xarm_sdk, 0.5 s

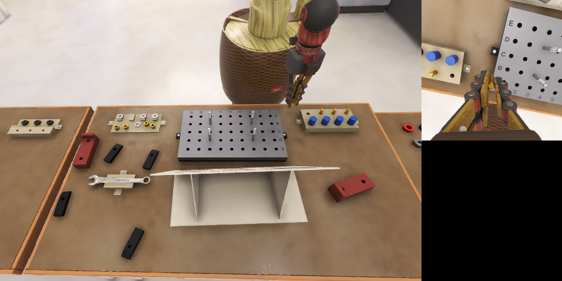R 398 -76 164, 1 1 -100, -8 -100 -1, 9. Base. Camera 858 -497 709, -57 15 -81, 31 95 -4
arm.set_servo_cartesian([398.2, -76.3, 163.7, -179.3, -0.4, -4.4])
arm.set_gripper_position(56)
base.move(0.0, 0.0, 0.0)

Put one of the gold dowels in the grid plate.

arm.set_servo_cartesian([408.2, -166.6, 141.4, -180.1, -0.3, -4.5])
arm.set_gripper_position(41)
